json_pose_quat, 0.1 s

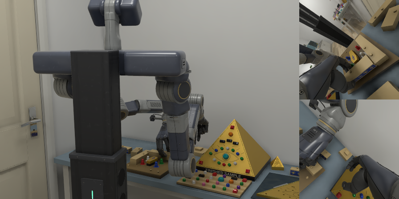R 441 -228 931, 0 0 -100, 100 0 0, 40, tips 15 19 125, 23 74 125, 7 74 125, -10 40 66, -21 39 60. L 439 -84 855, -6 -24 -97, 97 -23 -1, 30, tips 15 -24 125, 24 -69 126, 7 -69 125, -10 -43 56, -22 -42 51. Base. Camera -1164 -520 1423, 94 30 -18, 30 -95 -2
{"right": {"position": [0.441, -0.228, 0.931], "rotation": [0.002, -0.707, -0.707, -0.001], "gripper": 0.040, "thumb": [0.015, 0.019, 0.125], "index": [0.023, 0.074, 0.125], "middle": [0.007, 0.074, 0.125], "ring": [-0.010, 0.040, 0.066], "little": [-0.021, 0.039, 0.060]}, "left": {"position": [0.439, -0.084, 0.855], "rotation": [0.076, 0.778, 0.615, -0.100], "gripper": 0.030, "thumb": [0.015, -0.024, 0.125], "index": [0.024, -0.069, 0.126], "middle": [0.007, -0.069, 0.125], "ring": [-0.010, -0.043, 0.056], "little": [-0.022, -0.042, 0.051]}, "base": [0.000, 0.000, 0.000]}

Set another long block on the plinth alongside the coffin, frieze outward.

{"right": {"middle": [0.007, 0.074, 0.126], "little": [-0.022, 0.039, 0.059]}, "left": {"position": [0.438, -0.084, 0.851], "rotation": [0.076, 0.777, 0.617, -0.100], "gripper": 0.015, "thumb": [0.017, -0.045, 0.119], "index": [0.023, -0.058, 0.123], "middle": [0.006, -0.060, 0.122], "little": [-0.021, -0.042, 0.051]}}
